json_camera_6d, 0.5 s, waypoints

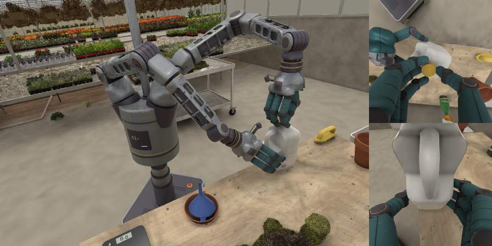R 429 165 1065, 81 37 45, 27 44 -86, 109, tips 0 -71 232, 37 68 234, 0 67 235, -37 64 235. L 467 -18 983, 9 88 47, 84 -32 43, 40, tips 0 30 231, 37 -17 232, 0 -39 235, -37 -17 232. Camera 784, -10 -87 -49
{"right": {"position": [0.429, 0.165, 1.065], "rotation": [0.512, -0.819, -0.259, 0.273, 0.441, -0.855], "gripper": 0.109, "thumb": [0.000, -0.071, 0.232], "index": [0.037, 0.068, 0.234], "middle": [0.000, 0.067, 0.235], "ring": [-0.037, 0.064, 0.235]}, "left": {"position": [0.467, -0.018, 0.983], "rotation": [-0.527, -0.361, 0.769, 0.845, -0.321, 0.428], "gripper": 0.040, "thumb": [0.000, 0.030, 0.231], "index": [0.037, -0.017, 0.232], "middle": [0.000, -0.039, 0.235], "ring": [-0.037, -0.017, 0.232]}}

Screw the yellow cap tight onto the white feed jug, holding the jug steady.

{"right": {"position": [0.431, 0.163, 1.067], "rotation": [0.507, -0.822, -0.258, 0.278, 0.439, -0.854], "gripper": 0.094, "thumb": [0.000, -0.054, 0.230], "index": [0.037, 0.057, 0.234], "middle": [0.000, 0.054, 0.234], "ring": [-0.037, 0.052, 0.234]}, "left": {"position": [0.464, -0.015, 0.981], "rotation": [-0.250, -0.439, 0.863, 0.963, -0.202, 0.177], "gripper": 0.026, "thumb": [0.000, 0.014, 0.226], "index": [0.037, -0.017, 0.232], "middle": [0.000, -0.023, 0.231], "ring": [-0.037, -0.017, 0.232]}}
